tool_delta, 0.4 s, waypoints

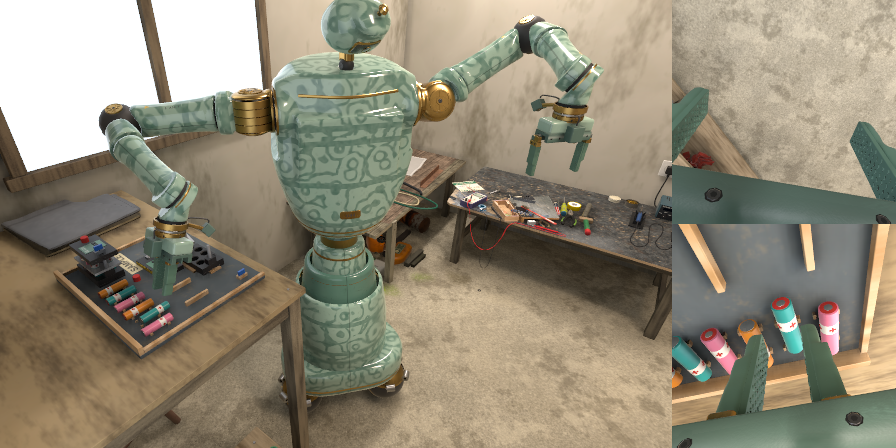R -382 561 694, -22 93 -30, 79 -2 -62, 27. L 523 377 911, 0 100 0, 98 0 20, 110. Base. Camera 629, 0 50 86, 100 0 0

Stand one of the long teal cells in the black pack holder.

R512502540501493496500 L500500500 B500500500
